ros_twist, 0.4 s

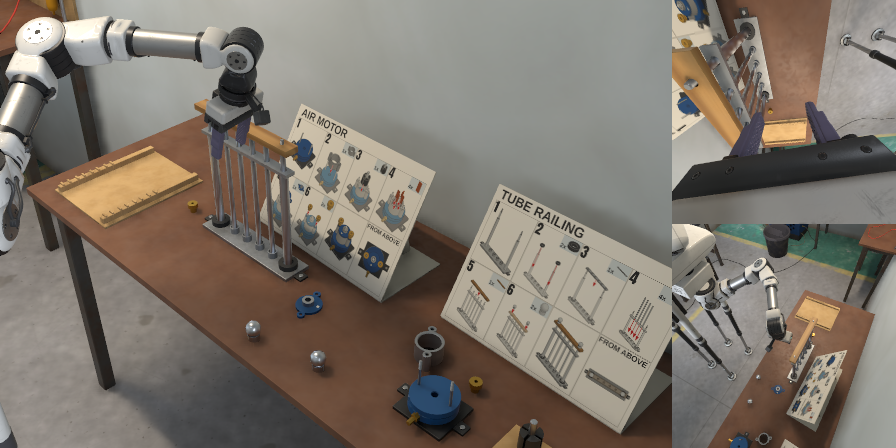R 727 -34 334, -1 27 -96, -99 -12 -2, 58. Base. Camera -102 -1143 1117, 58 57 -58, 70 -72 0

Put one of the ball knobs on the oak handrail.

twist: {linear: {x: -0.085, y: -0.126, z: -0.167}, angular: {x: -0.20, y: -0.04, z: 0.30}}
gripper: {position: 0.058}
cmd_vel: {linear: {x: 0.000, y: 0.000}, angular: {z: 0.000}}
